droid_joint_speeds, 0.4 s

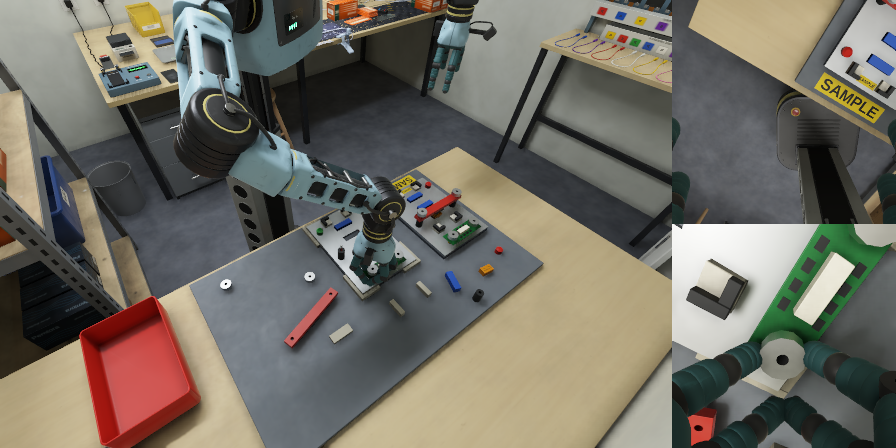R joints 67 55 -105 91 69 -60 43, 438 -317 65, 0 -9 -100, 100 3 0, 18, tips 19 -18 130, 19 17 131, -19 5 130, -19 -5 130. L joints 96 52 -97 113 -87 87 -29, 436 183 315, 0 0 -100, 0 -100 0, 112, tips 19 66 131, 19 -66 131, -19 -66 131, -19 66 131. Torso joints 866. Base. Camera 550 -733 716, -29 60 -75, 91 42 -1

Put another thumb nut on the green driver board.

[-0.14, 0.01, 0.20, -0.03, 0.16, -0.11, 2.01, 0.97, 0.000, -0.009, 0.004, 0.000, 0.012, 0.007, 0.000, 0.010, 0.008, 0.000, -0.013, 0.008, 0.00, 0.00, 0.00, 0.00, 0.00, 0.00, 0.00, 0.00, 0.000, 0.000, 0.000, 0.000, 0.000, 0.000, 0.000, 0.000, 0.000, 0.000, 0.000, 0.000, 0.001, 0.000, 0.000, 0.000]
